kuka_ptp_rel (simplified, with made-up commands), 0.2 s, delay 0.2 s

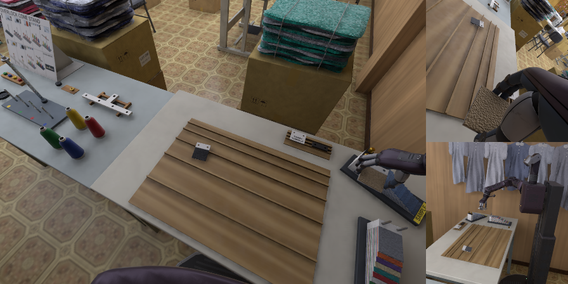R joints 104 75 -127 91 -49 45 112, 450 -334 961, -1 1 -100, 50 87 0, 55, tips 13 5 105, 20 71 105, 5 73 105, -8 35 47, -18 35 43. Torso joints 724. Base. Head 15 54. Camera 122 16 1435, 56 15 -81, 26 -96 0

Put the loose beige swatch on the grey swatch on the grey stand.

PTP_REL {A1 -2.06, A2 4.31, A3 0.00, A4 -1.14, A5 0.52, A6 3.86, A7 -8.05}
GRIP(39.7)
